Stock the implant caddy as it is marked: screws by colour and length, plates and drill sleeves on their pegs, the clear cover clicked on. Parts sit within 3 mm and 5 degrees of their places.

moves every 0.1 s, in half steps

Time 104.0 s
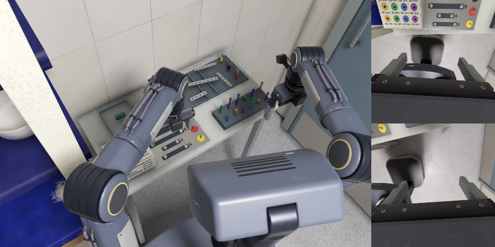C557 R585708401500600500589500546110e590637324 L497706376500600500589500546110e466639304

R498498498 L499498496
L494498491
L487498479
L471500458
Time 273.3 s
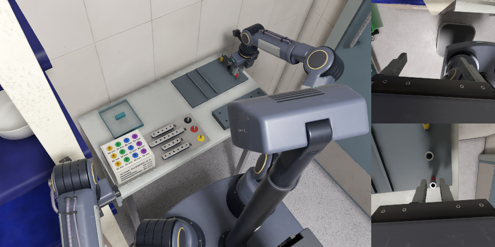C557 R565758486493599512585500553026e609672418 L452707315500600500585500552110e472663241

hold
R500498498500500500500
hold
hold
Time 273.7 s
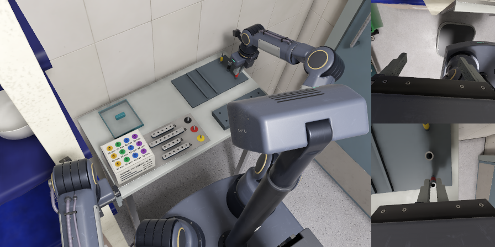C557 R565758486493599512585500553012e609672418 L452707315500600500585500552110e472663241

hold
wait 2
R500482498
R500464498
R497446495
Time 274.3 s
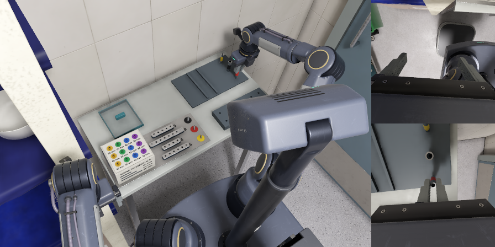C557 R565754486493599512585500553012e609670417 L452707315500600500585500552110e472663241

R493442486
R477454461
R455474433
R435490407e492460465
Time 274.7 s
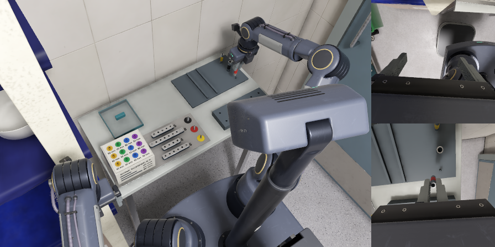C557 R560745479493599512585500553012e608663411 L452707315500600500585500552110e472663241

R427496391e490462466
R422500383
R420500383
R420502383
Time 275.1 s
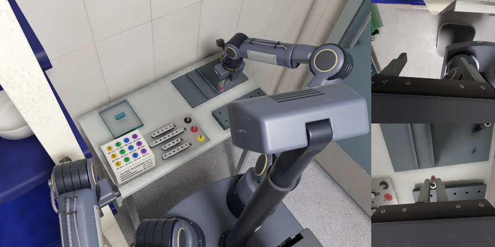C557 R544745456493599513585499552012e604655404 L452707315500600500585500552110e472663241

R422500385
R422500385e469486492
R423500388e467492502
R431504398
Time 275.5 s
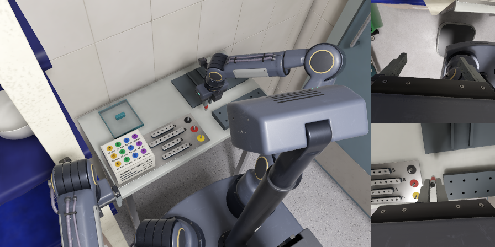C557 R528746432493599513585499552012e597651402 L452707315500600500585500552110e472663241

R444508418
R464514448
R482516473
R494510490
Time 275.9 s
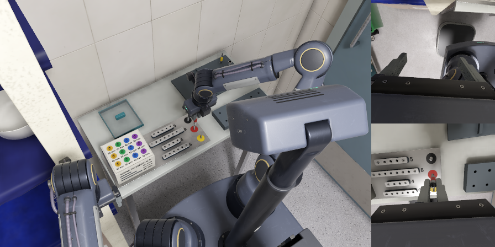C557 R519748420493599512585499553012e591651404 L452707315500600500585500552110e472663241

R501504496500500502500
hold
hold
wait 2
R501500502
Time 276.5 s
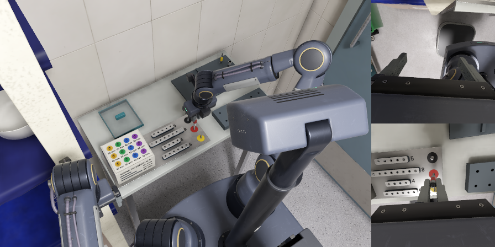C557 R519749420492599512585500553012e591651404 L452707315500600500585500552110e472663241

hold
hold
hold
R502502499
R502508499
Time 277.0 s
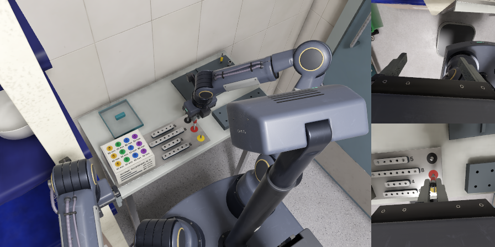C557 R519750420492599512585500553012e591651405 L452707315500600500585500552110e472663241

R502514500
R500518500
R500526498
R500530498
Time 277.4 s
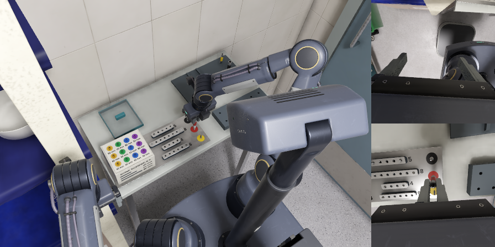C557 R519753420493599512585500553012e589653407 L452707315500600500585500552110e472663241

R500528498
R502522499
R502512499
hold
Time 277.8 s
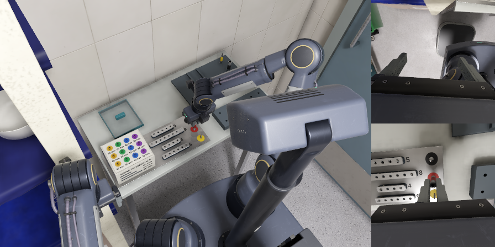C557 R519758420492599512585500553012e587654409 L452707315500600500585500552110e472663241

hold
R502502499498500500514
hold
hold
hold
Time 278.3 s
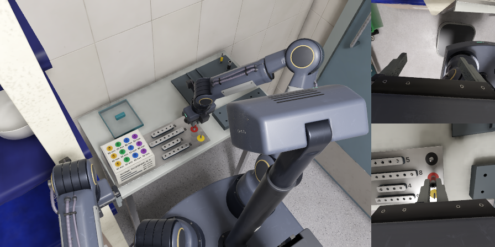C557 R519758420492599512585500553016e587655409 L452707315500600500585500552110e472663241

hold
R500500500
R500490500
R500474500
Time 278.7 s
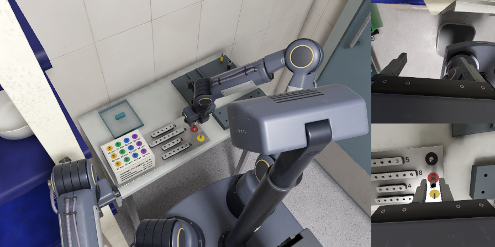C557 R519758420493599512585500553026e587655409 L452707315500600500585500552110e472663241

R505456505
R511444515e529484476
R523446541e536490478
R541466576e538500489
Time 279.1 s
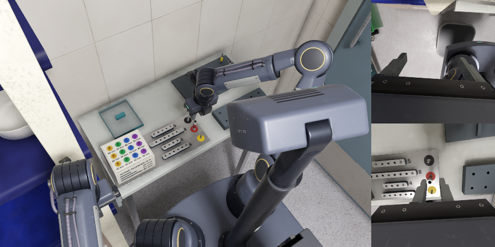C557 R521748424492599512585500553026e593652404 L452707315500600500585500552110e472663241

R554486604e535510501
R562496621e533520515
R564502621e527526523
R567502628e524532529
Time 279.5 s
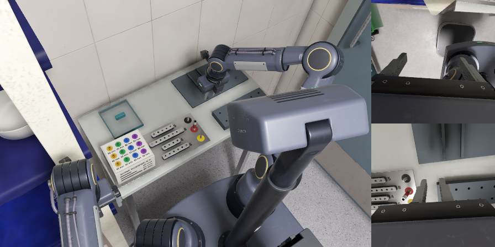C557 R533746448492599511585501553026e600655407 L452707315500600500585500552110e472663241

R563502625e519538532
R564502623502500499500e515542537
R565502626e510548542
R562502621e503552544
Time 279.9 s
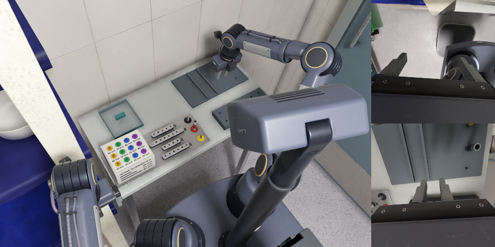C557 R547747474493599511585500553026e603664414 L452707315500600500585500552110e472663241

R558502612
R551504600
R537510573
R519516540
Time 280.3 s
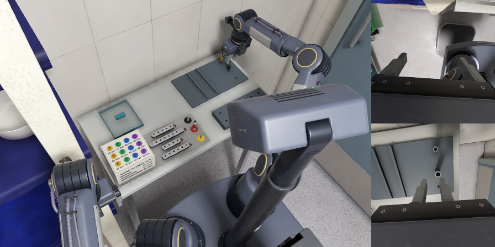C557 R557748495493599511585500553026e602675423 L452707315500600500585500552110e472663241

R508512517
hold
R500500498
hold
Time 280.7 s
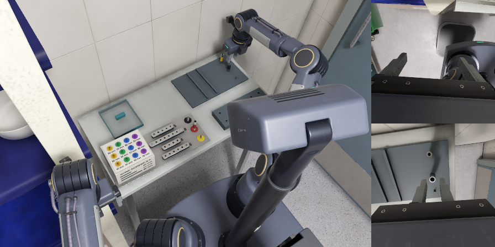C557 R559750497493599512585500553026e601677424 L452707315500600500585500552110e472663241

hold
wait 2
R499496498
hold
hold
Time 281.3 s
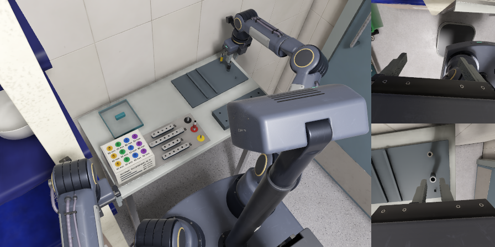C557 R558750497493599512585500553026e601677424 L452707315500600500585500552110e472663241

hold
R500510498
R500524498
R500532500
R498528501
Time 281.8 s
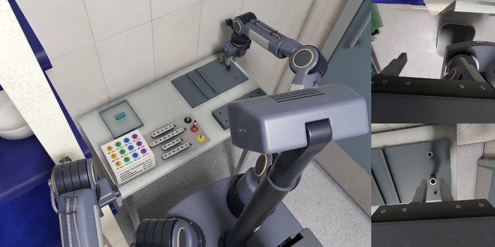C557 R558754497493599512585500553026e601678425 L452707315500600500585500552110e472663241

R498520500
R500512498
hold
hold
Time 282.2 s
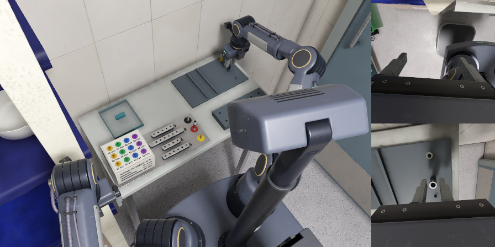C557 R558758498493599512585500553026e601679426 L452707315500600500585500552110e472663241

R500498500500500500474
hold
hold
hold
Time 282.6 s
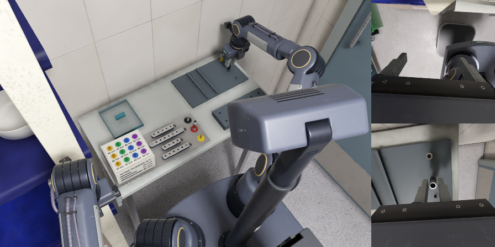C557 R558758498493599512585500553014e601680426 L452707315500600500585500552110e472663241

hold
hold
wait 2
R501482496
R499464496
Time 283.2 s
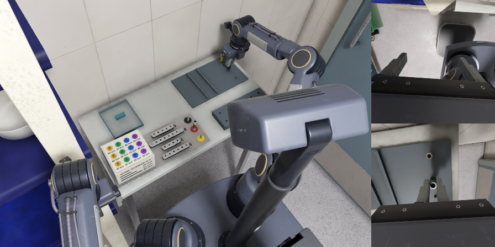C557 R558757498493599512585500553014e601679426 L452707315500600500585500552110e472663241

R496448493e502484490
R492446483
R473458458
R454478429
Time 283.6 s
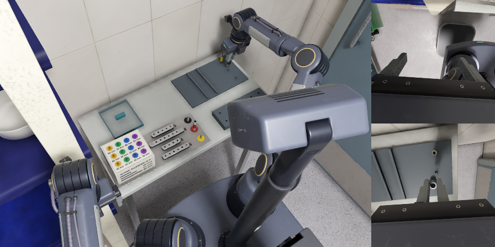C557 R556748496493599512585500553014e601674422 L452707315500600500585500552110e472663241

R438492404
R429496389
R424498384e491458469
R424498384e486466474
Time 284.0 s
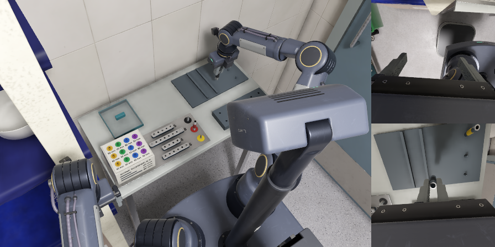C557 R541746472493599512585499553014e600664415 L452707315500600500585500552110e472663241

R426498384e479468476
R425498382e472470479
R428498387e469476486
R428500387
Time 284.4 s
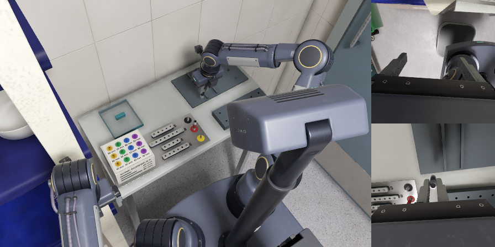C557 R525746448493599512585499553014e594657411 L452707315500600500585500552110e472663241

R438502402
R448506419
R468512448
R482514473
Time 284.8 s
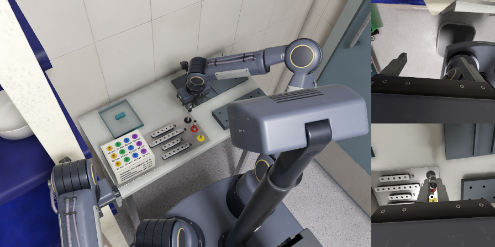C557 R514748431493599512585499553014e586655410 L452707315500600500585500552110e472663241

R494510490500500502500
hold
hold
R502498499
hold
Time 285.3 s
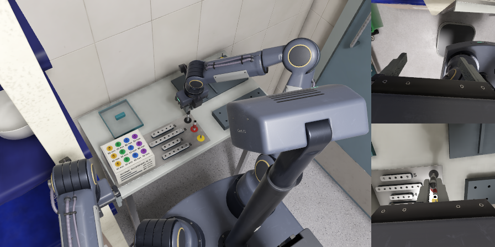C557 R513749430493599512585500553014e586656410 L452707315500600500585500552110e472663241

R502502499
R500508500
R500514500
R502518499
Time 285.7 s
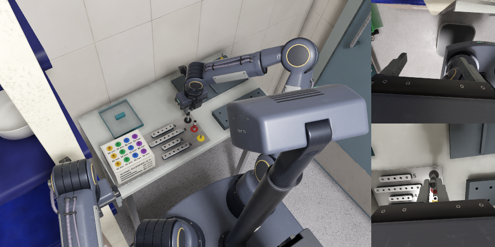C557 R513751430493599512585500553014e585656411 L452707315500600500585500552110e472663241

R502526499
R500530498
R500528498e494516517
R500522498
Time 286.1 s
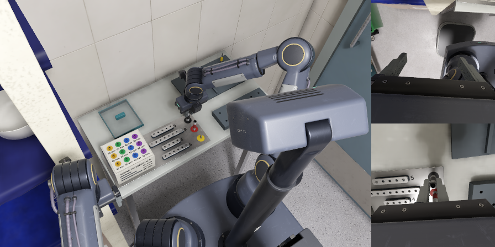C557 R513758430493599512585500553014e583659414 L452707315500600500585500552110e472663241

R502512500
hold
hold
R502502499500500500512
hold
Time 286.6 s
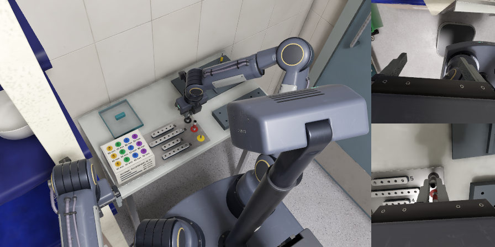C557 R513758430493599512585500553014e583659415 L452707315500600500585500552110e472663241

hold
hold
hold
hold
R500490500
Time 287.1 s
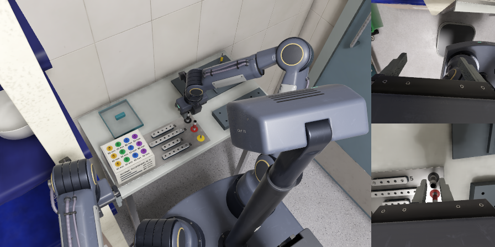C557 R513759430493599512585500553026e583659415 L452707315500600500585500552110e472663241

R500478500
R503462503
R506446508
R516446527
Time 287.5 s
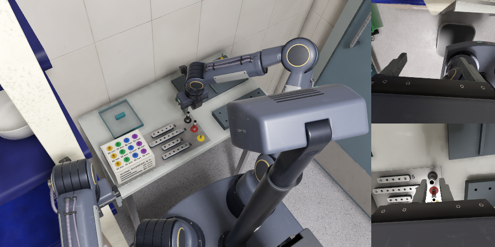C557 R513750431492599512585500553026e586657412 L452707315500600500585500552110e472663241

R529460557
R542478585
R552492604e531522516
R556500611e529530524
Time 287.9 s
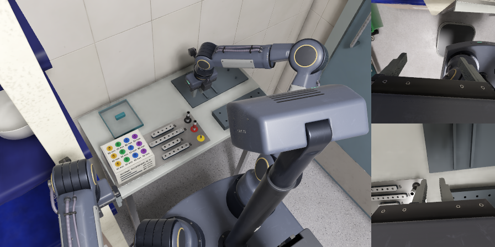C557 R521746447493599512585500553026e592658412 L452707315500600500585500552110e472663241

R556502613e522532526
R556500613e516534527
R556500611e511538530
R556502611e506544533
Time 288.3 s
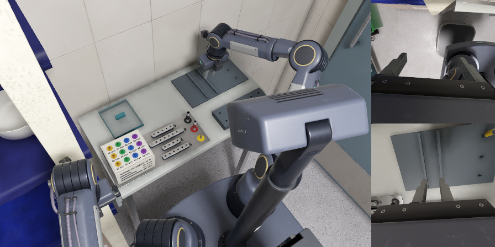C557 R534746474492599511585500553026e596665418 L452707315500600500585500552110e472663241

R554502611e499546535
R556500613e492552539
R554500611e484556539
R550504597e478558538
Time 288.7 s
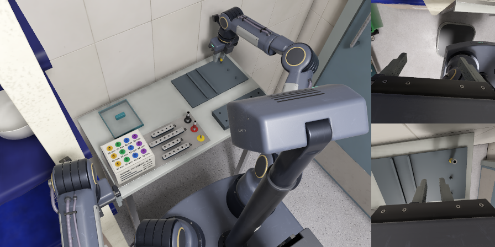C557 R545747497492599511585501553026e595676426 L452707315500600500585500552110e472663241

R540506585
R528508559
R516512533
R507512514
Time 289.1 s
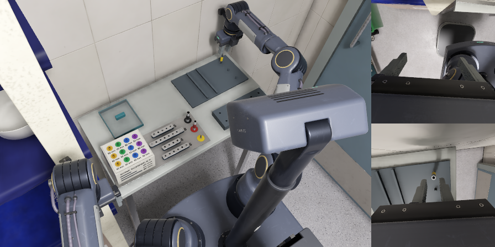C557 R551750508492599511585501553026e590686431 L452707315500600500585500552110e472663241

hold
hold
hold
R499510498
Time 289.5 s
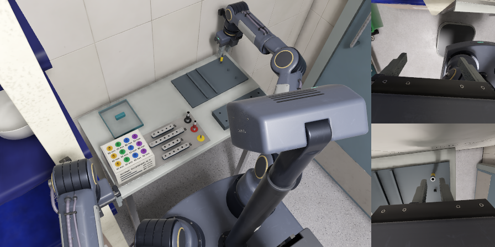C557 R551750509492599512585500553026e590686431 L452707315500600500585500552110e472663241

R498524500
R498530501
R498528501
R500518502
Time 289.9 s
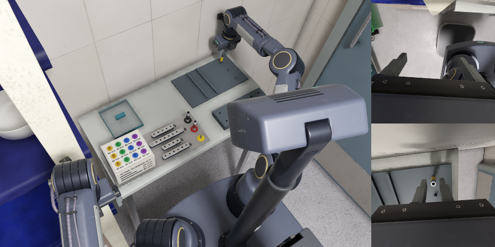C557 R550756509492599512585500553026e589689432 L452707315500600500585500552110e472663241

R500510500
R500504498
hold
hold
R500496498500500500474
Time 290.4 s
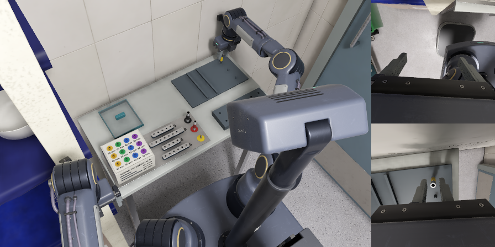C557 R550758509492599512585500553026e589689433 L452707315500600500585500552110e472663241

hold
R500498498
hold
hold
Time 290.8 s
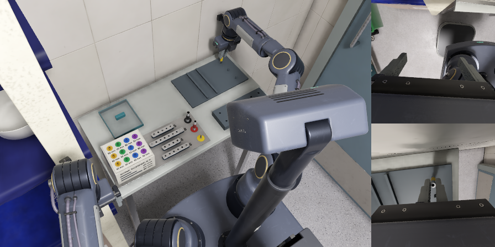C557 R550758509492599512585500553010e589689433 L452707315500600500585500552110e472663241

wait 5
R500500498
hold
hold
R500486498
R500470498
R499450496
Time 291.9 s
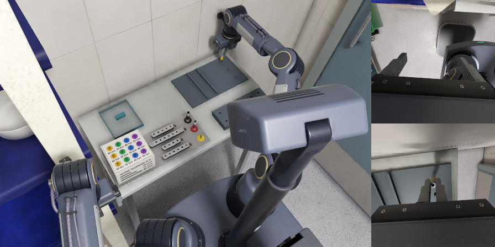C557 R550754509493599512585500553010e589688432 L452707315500600500585500552110e472663241

R498444485
R492456459
R485474428e539446469
R477488397e548436456
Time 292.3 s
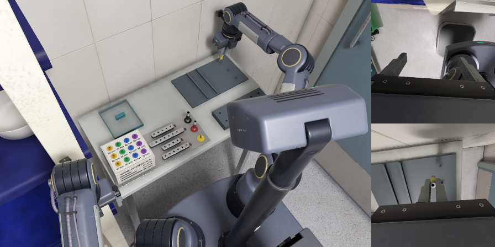C557 R548746499493599512585500553010e593679428 L452707315500600500585500552110e472663241

R471494379e542432449
R470498373e530434448
R469498370e522438448
R469500370e513444450
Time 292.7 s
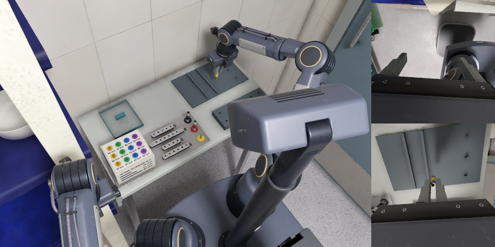C557 R541746472493599513585499553010e600665416 L452707315500600500585500552110e472663241

R469500370e506450450
R468498372e502454451
R470498373e497458454
R469498370e493460455
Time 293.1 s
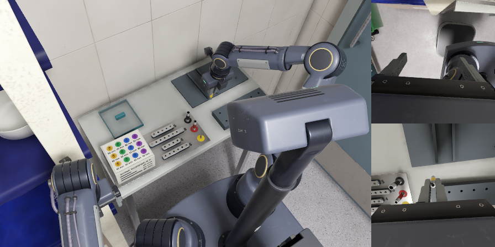C557 R534746445493599513585500553010e601655406 L452707315500600500585500552110e472663241

R470500373e489466460
R470500375e486472466
R469500377e485476471
R473502394
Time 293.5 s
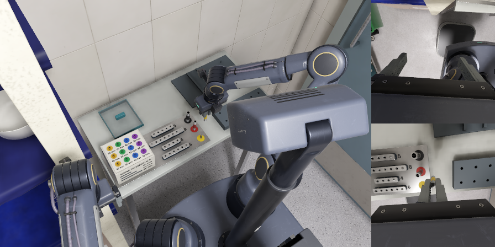C557 R528746420493599512585500553010e598648398 L452707315500600500585500552110e472663241

R479506412
R487512445
R493514471
R499510489
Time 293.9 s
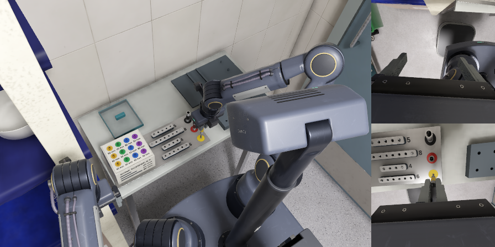C557 R525749409493599512585500553010e595647397 L452707315500600500585500552110e472663241

R500504498
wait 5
R502500500
hold
hold
hold
